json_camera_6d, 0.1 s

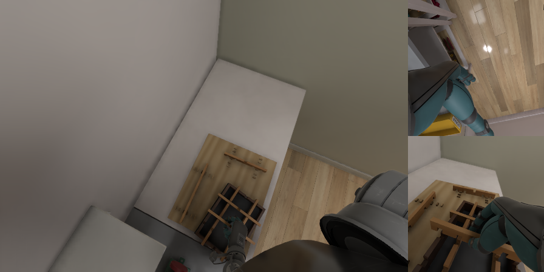R 98 367 781, -27 11 96, 59 -77 26, 7, tips 15 35 124, 24 56 125, 7 57 125, -10 42 57. L 178 798 560, -24 97 -4, 7 -2 -100, 96, tips 15 12 123, 21 -106 124, 4 -106 125, -13 -107 122. Base. Head -35 69. Camera 970, 0 -36 -93
{"right": {"position": [0.098, 0.367, 0.781], "rotation": [-0.762, -0.633, -0.137, 0.590, -0.765, 0.256], "gripper": 0.007, "thumb": [0.015, 0.035, 0.124], "index": [0.024, 0.056, 0.125], "middle": [0.007, 0.057, 0.125], "ring": [-0.010, 0.042, 0.057]}, "left": {"position": [0.178, 0.798, 0.560], "rotation": [0.968, 0.243, 0.067, 0.075, -0.024, -0.997], "gripper": 0.096, "thumb": [0.015, 0.012, 0.123], "index": [0.021, -0.106, 0.124], "middle": [0.004, -0.106, 0.125], "ring": [-0.013, -0.107, 0.122]}, "base": [0.000, 0.000, 0.000], "head": [-0.607, 1.197]}

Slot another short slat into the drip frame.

{"right": {"position": [0.097, 0.374, 0.786], "rotation": [-0.763, -0.633, -0.135, 0.589, -0.766, 0.259], "gripper": 0.000, "thumb": [0.015, 0.041, 0.122], "index": [0.023, 0.053, 0.124], "middle": [0.006, 0.054, 0.124], "ring": [-0.010, 0.041, 0.058]}, "left": {"position": [0.178, 0.797, 0.560], "rotation": [0.968, 0.242, 0.067, 0.075, -0.023, -0.997], "gripper": 0.096, "thumb": [0.015, 0.012, 0.123], "index": [0.021, -0.106, 0.124], "middle": [0.004, -0.106, 0.125], "ring": [-0.013, -0.107, 0.122]}, "base": [0.000, 0.000, 0.000], "head": [-0.605, 1.197]}
